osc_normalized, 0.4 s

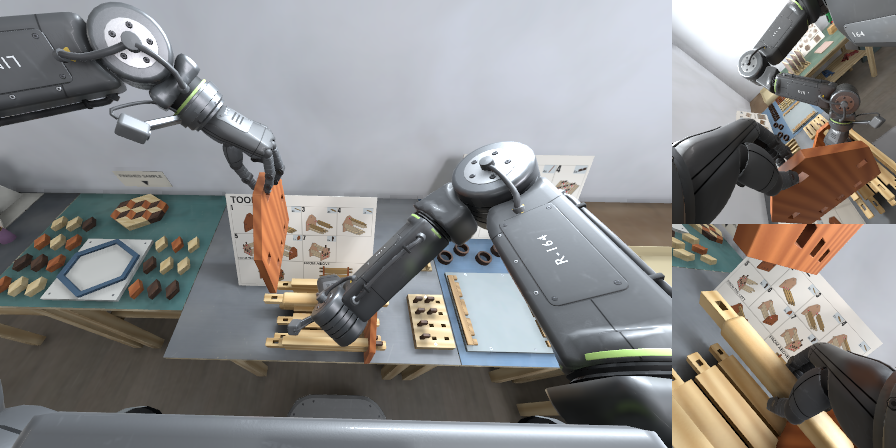R 351 29 170, -1 0 -100, 98 18 -1, 11, tips 14 23 104, 20 49 105, 5 45 103, -9 38 48, -18 32 45. L 424 129 473, 0 0 -100, -1 100 0, 9, tips 12 -27 105, 19 -48 106, 5 -48 106, -8 -34 49, -17 -32 45. Base. Camera 131 4 737, 63 1 -78, 2 -100 0

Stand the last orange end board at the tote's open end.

[-0.004, -0.014, 0.007, 0.021, 0.000, 0.009, 0.99, 0.000, 0.000, 0.000, 0.000, 0.000, 0.000, 0.000, 0.000, 0.000, 0.000, 0.000, 0.000, 0.000, 0.000, 0.000, 0.000, 0.000, 0.000, 0.000, 0.000, 0.000, 1.00, 0.000, 0.000, 0.000, 0.000, 0.000, 0.000, 0.000, 0.000, 0.000, 0.000, 0.000, 0.000, 0.000, 0.000, 0.000, 0.000, 0.000, 0.000]
